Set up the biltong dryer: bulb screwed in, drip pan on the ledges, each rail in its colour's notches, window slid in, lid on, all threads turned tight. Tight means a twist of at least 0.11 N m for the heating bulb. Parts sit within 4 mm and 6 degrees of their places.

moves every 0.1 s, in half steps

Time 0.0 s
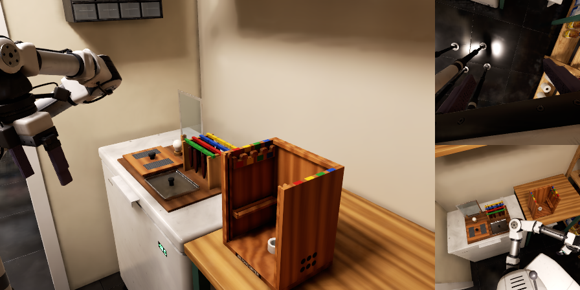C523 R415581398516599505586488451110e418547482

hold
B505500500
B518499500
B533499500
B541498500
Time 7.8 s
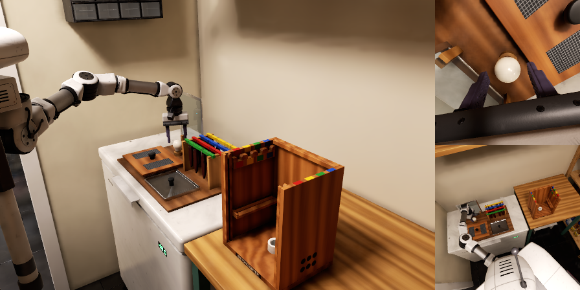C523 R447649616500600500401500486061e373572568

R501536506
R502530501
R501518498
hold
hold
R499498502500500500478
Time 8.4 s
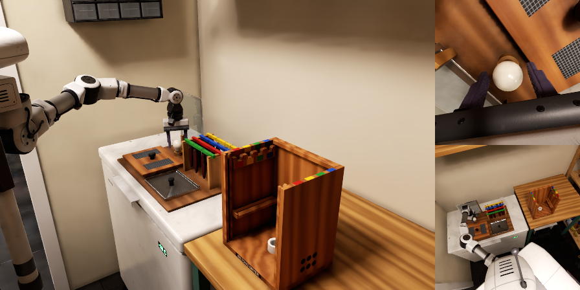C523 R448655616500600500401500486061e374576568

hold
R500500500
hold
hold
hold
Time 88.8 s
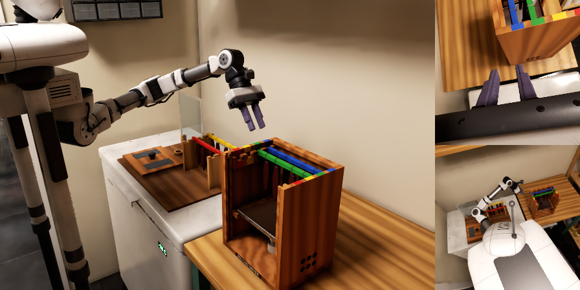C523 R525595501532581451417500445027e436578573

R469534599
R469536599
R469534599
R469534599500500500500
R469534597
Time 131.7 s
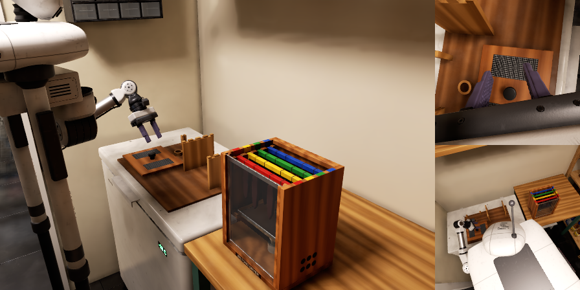C523 R427636589543584467439500421049e335621560

R467522556502496501500e484474498
R477514541
R487510523
R495504509
hold
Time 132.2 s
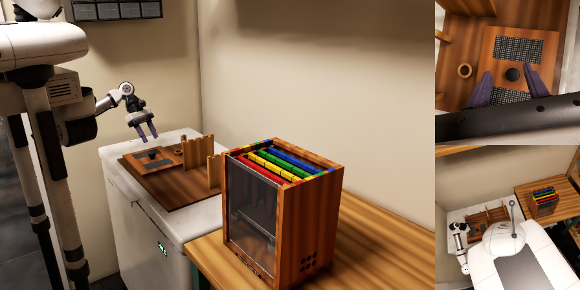C523 R423639596543585468440500420049e332618560

hold
hold
hold
R500504500
hold
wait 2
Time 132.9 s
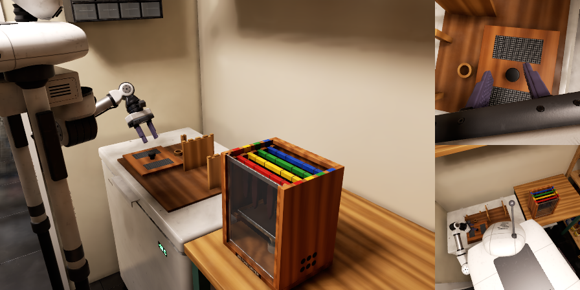C523 R423640596543585468440500420049e332618559

R500512500
R501526498
R501540496
R499548496
R499548497
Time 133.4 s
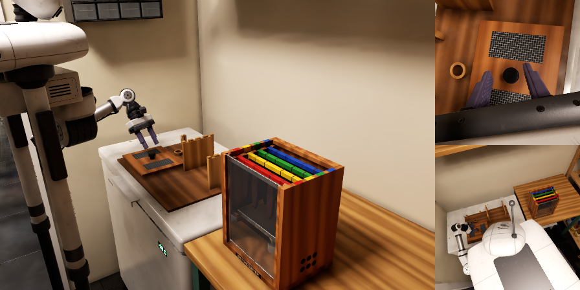C523 R423648596543585468440500420049e332622557

R499542497499498502500
R500536500
R500532500500500500500
R500528500
R500524500
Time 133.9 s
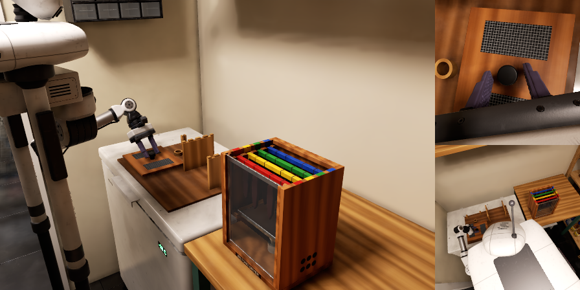C523 R423657595543585468440500420049e332627555

R500514500
hold
hold
R500498500500500500460
R500498500500500500460
R500500500500500500460
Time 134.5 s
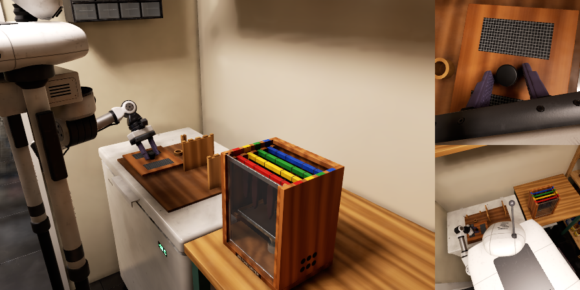C523 R423659595543585468440500420040e333627554

R500500500500500500460
R500500500500500500467
hold
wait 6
R500484500
R500466500
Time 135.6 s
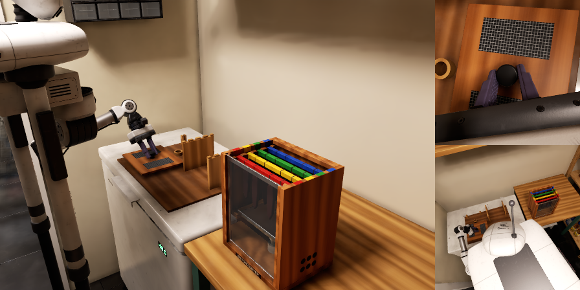C523 R423657595542585468440500420031e332627554

R501440498
R501416496
R503400492
R506394489
R513392481
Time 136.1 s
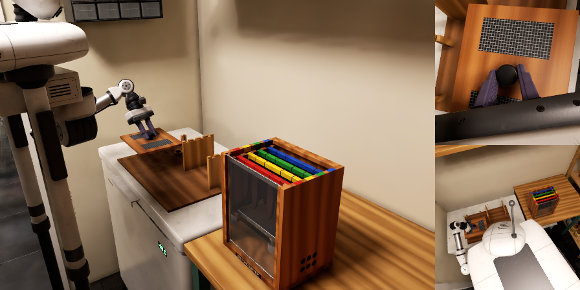C523 R424633594542585468441500420031e332616560

R521398471
R534412453
R547428438
R556446427
R559460419
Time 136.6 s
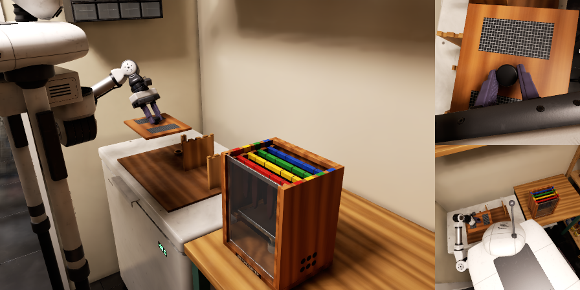C523 R436613578543585469441500419031e335604567

R562466416
R562468416500502500500
R562468416
R562468416
R564468417498500499500
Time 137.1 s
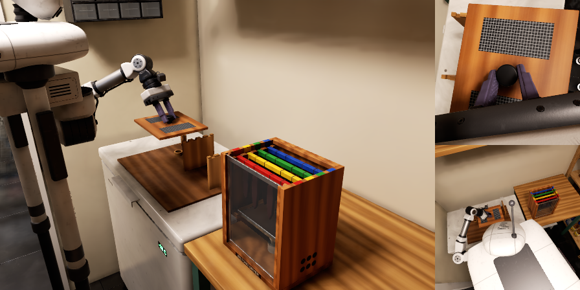C523 R453604555542585469440500420031e346595575

R564468417
R562468416
R562466416
R564466417e589448525
R563466418
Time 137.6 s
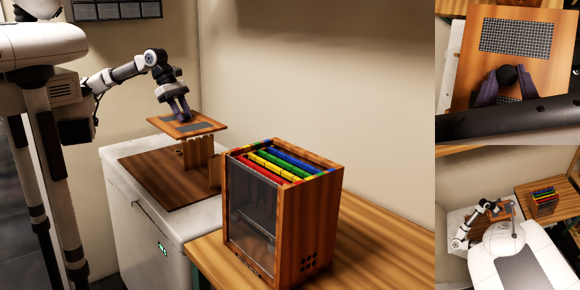C523 R470596532542585468440500420031e366581583

R563466418
R563466418
R564466417
R566466417500502500500
R566468417
